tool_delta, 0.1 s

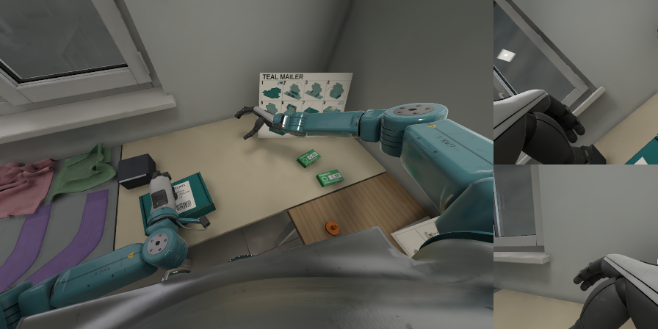R -18 460 502, -80 60 -7, -33 -33 89, 84, tips 15 -2 124, 22 97 125, 4 96 125. L -242 459 239, -28 76 58, 34 65 -68, 18, tips 16 -31 124, 21 -64 125, 4 -63 125. Base. Head -13 56. Camera 643, 0 83 56, 100 0 0

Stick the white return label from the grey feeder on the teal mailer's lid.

R512484515501503501501t500500500i500500500 L500500500500500500499t500500500i500500500m500501500 B500500500
